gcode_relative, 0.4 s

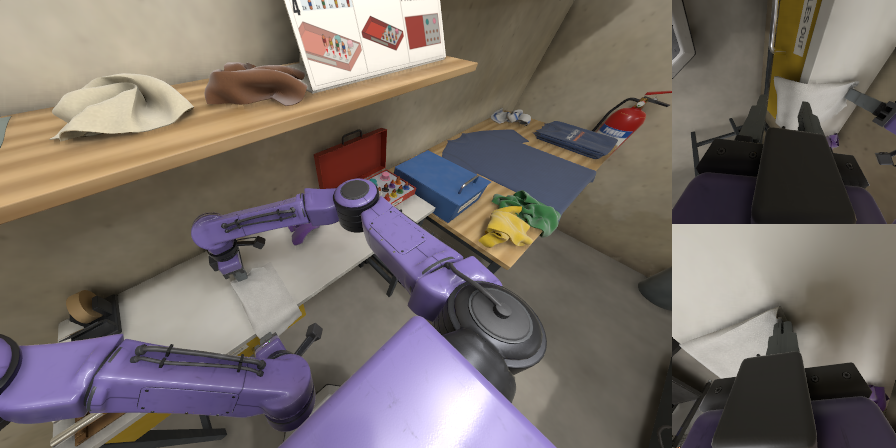R 548 -32 21, 0 -1 -100, 98 -22 0, 2. L 311 -15 29, 59 0 -81, 81 0 59, 45. Base. Head -38 48. Camera 112 -49 619, 53 -41 -74, -62 -79 0

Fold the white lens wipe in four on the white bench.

T1 G91 G1 X7.3 Y24.9 Z-0.4 A0.3 B0.0 C8.9 S0.0
